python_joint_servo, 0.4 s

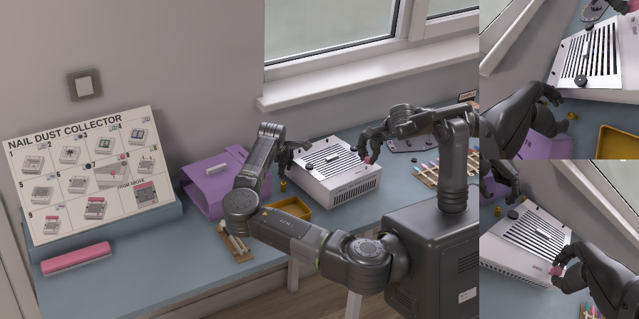R joints 112 44 -84 115 65 -86 71, 548 -140 125, 0 0 -100, 100 1 0, 15, tips 14 30 124, 25 60 125, 7 60 125, -10 43 56, -22 42 51. L joints 103 33 -80 79 86 -62 1, 660 100 82, 0 0 -100, -71 70 0, 35, tips 15 -22 124, 24 -71 125, 6 -72 125, -10 -41 66, -21 -39 60. Torso joints 128. Base. Camera -550 809 1099, 75 -34 -57, -43 -90 -2
right.servo_j([1.962, 0.763, -1.462, 2.004, 1.136, -1.494, 1.232])
right.gripper.move(0.015)
right.move_thumb(0.014, 0.030, 0.124)
right.move_index(0.025, 0.060, 0.125)
right.move_middle(0.007, 0.060, 0.125)
right.move_ring(-0.010, 0.043, 0.056)
right.move_little(-0.022, 0.042, 0.051)
left.servo_j([1.794, 0.569, -1.389, 1.371, 1.495, -1.078, 0.020])
left.gripper.move(0.035)
left.move_thumb(0.015, -0.022, 0.124)
left.move_index(0.024, -0.071, 0.125)
left.move_middle(0.006, -0.072, 0.125)
left.move_ring(-0.010, -0.041, 0.066)
left.move_little(-0.021, -0.039, 0.060)
torso.move(0.128)
base.move(0.000, 0.000, 0.000)

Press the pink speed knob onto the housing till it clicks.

right.servo_j([1.927, 0.762, -1.478, 2.016, 1.095, -1.476, 1.252])
right.gripper.move(0.000)
right.move_thumb(0.017, 0.053, 0.116)
right.move_index(0.022, 0.050, 0.121)
right.move_middle(0.005, 0.047, 0.119)
right.move_little(-0.021, 0.041, 0.052)
left.move_middle(0.006, -0.072, 0.126)
left.move_little(-0.021, -0.040, 0.059)
